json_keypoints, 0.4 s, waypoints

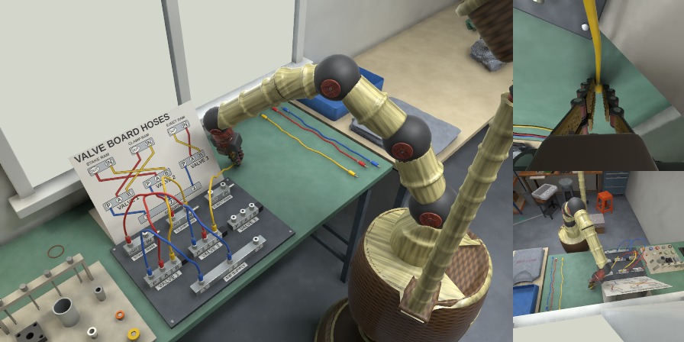R 703 -20 29, 8 -42 -91, 98 18 0, 12. Base. Camera 23 892 1049, 39 -61 -69, -84 -54 -1
{"arm": {"points": [693.3, 30.2, 138.1, 687.0, -22.6, 29.4, 718.4, -16.8, 29.5]}, "base": [0.0, 0.0, 0.000]}

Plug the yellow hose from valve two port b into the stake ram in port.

{"arm": {"points": [700.3, 35.1, 245.1, 694.5, 7.4, 128.1, 714.1, 11.2, 127.9]}}
